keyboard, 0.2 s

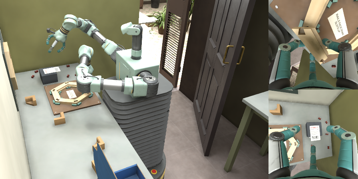R -528 733 1595, -59 81 -1, 5 5 100, 83, tips 0 -49 147, 43 25 146, -43 24 146. L -285 927 1468, -4 100 0, -92 -3 -39, 48, tips 0 36 147, 25 -17 145, -24 -17 145. Base. Camera 1013, 3 55 84, 100 -5 0

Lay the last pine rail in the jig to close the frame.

L> a2 f13 w10 q1 l1 x15 index 1 0 0 middle -1 1 0
